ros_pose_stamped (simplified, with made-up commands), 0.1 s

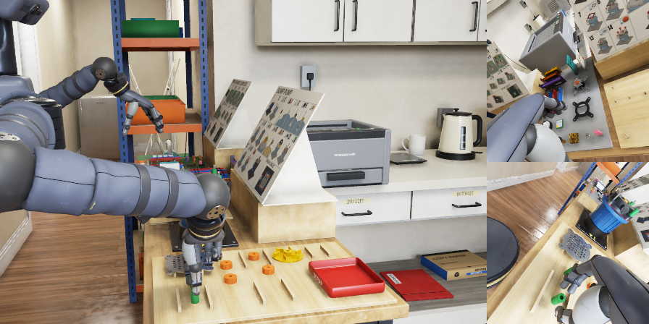R 299 -397 49, 0 1 -100, 36 93 1, 25, tips 15 27 125, 24 67 126, 6 67 125, -10 41 63, -22 40 57. L 471 305 240, 0 0 -100, -100 0 0, 96, tips 15 12 123, 21 -106 124, 4 -106 125, -13 -107 122, -28 -104 102. Base. Camera -62 -1149 446, 52 83 -20, 85 -53 -1
right_pose: {position: {x: 0.2987, y: -0.3969, z: 0.0488}, orientation: {x: -0.185, y: -0.983, z: -0.004, w: 0.001}}
right_gripper: {position: 0.0252}
right_thumb: {thumb_x: 0.0151, thumb_y: 0.0270, thumb_z: 0.1245}
right_index: {index_x: 0.0236, index_y: 0.0670, index_z: 0.1256}
right_middle: {middle_x: 0.0064, middle_y: 0.0673, middle_z: 0.1253}
right_ring: {ring_x: -0.0102, ring_y: 0.0406, ring_z: 0.0627}
right_little: {little_x: -0.0217, little_y: 0.0398, little_z: 0.0568}
left_pose: {position: {x: 0.4715, y: 0.3048, z: 0.2401}, orientation: {x: 0.707, y: -0.707, z: 0.000, w: 0.000}}
left_gripper: {position: 0.0960}
left_thumb: {thumb_x: 0.0151, thumb_y: 0.0120, thumb_z: 0.1231}
left_index: {index_x: 0.0211, index_y: -0.1057, index_z: 0.1242}
left_middle: {middle_x: 0.0040, middle_y: -0.1062, middle_z: 0.1253}
left_ring: {ring_x: -0.0125, ring_y: -0.1069, ring_z: 0.1215}
left_little: {little_x: -0.0281, little_y: -0.1044, little_z: 0.1022}
base: {forward: 0.0000, left: 0.0000, turn_left: 0.000}

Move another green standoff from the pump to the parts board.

right_pose: {position: {x: 0.2988, y: -0.3959, z: 0.0687}, orientation: {x: -0.181, y: -0.983, z: -0.005, w: -0.003}}
right_gripper: {position: 0.0270}
right_thumb: {thumb_x: 0.0152, thumb_y: 0.0254, thumb_z: 0.1245}
right_index: {index_x: 0.0235, index_y: 0.0677, index_z: 0.1256}
right_middle: {middle_x: 0.0063, middle_y: 0.0680, middle_z: 0.1253}
right_ring: {ring_x: -0.0102, ring_y: 0.0406, ring_z: 0.0647}
right_little: {little_x: -0.0217, little_y: 0.0398, little_z: 0.0588}
left_pose: {position: {x: 0.4714, y: 0.3052, z: 0.2400}, orientation: {x: 0.707, y: -0.707, z: 0.000, w: 0.000}}
base: {forward: 0.0000, left: 0.0002, turn_left: 0.000}
